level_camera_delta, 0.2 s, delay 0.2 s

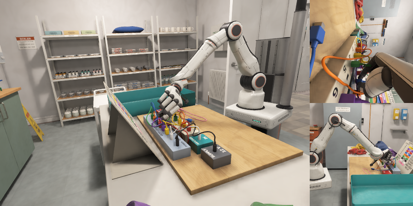R 1 306 748, -72 59 -37, 30 -22 -93, 0, tips 17 55 175, 23 82 178, 10 64 89, -14 61 80, -31 59 72. Base. Camera 388, -2 29 96, 100 6 0

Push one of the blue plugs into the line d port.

R499512501501500499500t508534485i507462482m500500500r499500499l501500501 B500500500
